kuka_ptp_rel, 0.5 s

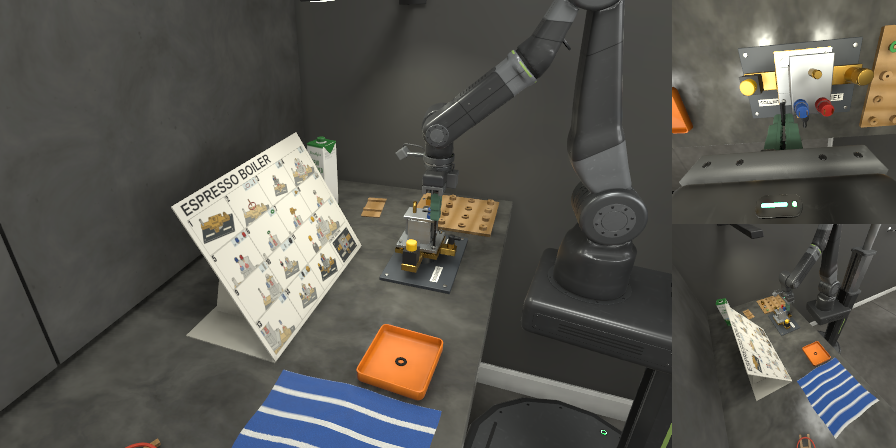R joints -15 21 110 0 50 7, 408 29 159, -1 0 -100, 14 -99 0, 4. Torso joints 480. Base. Camera 86 998 664, 47 -75 -46, -86 -51 -4

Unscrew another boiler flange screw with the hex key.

PTP_REL {A1 -0.02, A2 0.70, A3 0.40, A4 0.00, A5 -1.10, A6 0.02}
GRIP(0.0)
